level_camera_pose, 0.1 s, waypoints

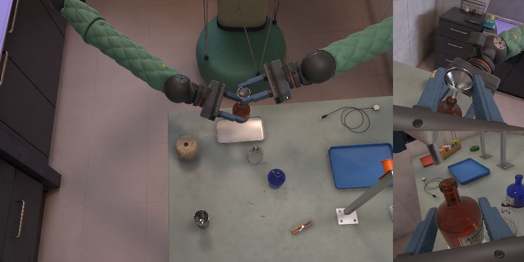R 53 1044 535, 93 27 -26, -27 1 -96, 54. L 57 944 538, -95 26 -19, -19 1 98, 36. Camera 1998, -8 91 41, 100 9 0
R513761384593527474473501404054 L514736385405526481481501598036

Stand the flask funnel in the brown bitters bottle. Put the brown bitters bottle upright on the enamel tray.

R513761384592527473471500404044 L513737384405527481480500598027
